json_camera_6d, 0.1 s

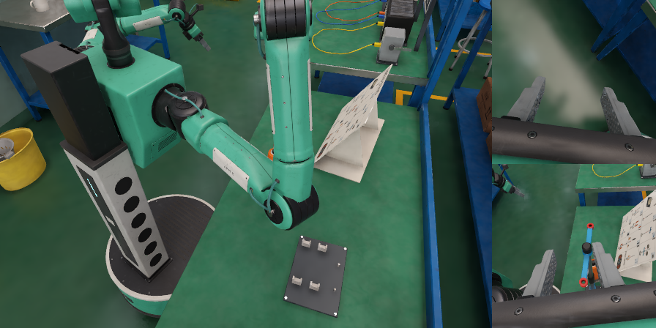R 82 -291 735, 9 -24 97, 100 5 -8, 44. L -197 -570 1572, 47 42 77, 45 64 -62, 68. Base. Camera 921, -2 -70 -71
{"right": {"position": [0.082, -0.291, 0.735], "rotation": [0.027, -0.969, -0.244, 0.996, 0.048, -0.081], "gripper": 0.044}, "left": {"position": [-0.197, -0.570, 1.572], "rotation": [0.758, -0.644, -0.108, 0.453, 0.638, -0.623], "gripper": 0.068}, "base": [0.000, 0.000, 0.000]}

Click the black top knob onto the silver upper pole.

{"done": true}
